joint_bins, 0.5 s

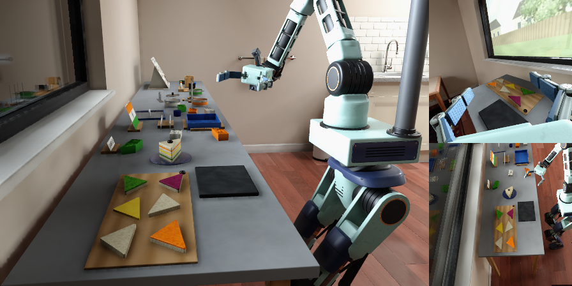R joints 87 30 21 127 58 90 19, 346 -135 1132, 64 77 -7, 77 -63 14, 138. Torso joints 380. Base. Camera 606 1074 1270, -14 -95 -27, -99 15 0

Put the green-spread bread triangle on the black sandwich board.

128 128 128 128 128 128 128 255 128 163 80 128
